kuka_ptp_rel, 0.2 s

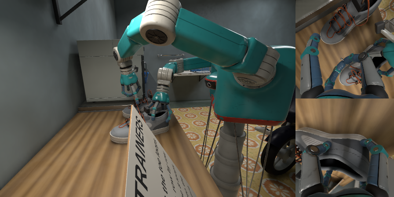R joints 88 3 -76 80 -103 63 102, 372 196 62, 8 41 -91, -99 13 -2, 83, tips 0 -50 123, 55 0 123, 0 47 123, -56 0 123. L joints 110 53 -107 86 -49 62 -99, 513 162 157, -3 -27 -96, -76 -62 20, 0, tips 0 6 112, 77 0 121, 0 -7 112, -76 0 122. Torso joints 457. Base. Camera 207 803 364, 31 -90 -30, -95 -32 -3

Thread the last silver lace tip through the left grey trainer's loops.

R: GRIP(68.3)
L: PTP_REL {A1 6.63, A2 4.22, A3 -3.28, A4 10.71, A5 -10.34, A6 -11.38, A7 11.95}
L: GRIP(0.2)
L: SET_index({index_x -3.0, index_y 0.0, index_z 1.9})
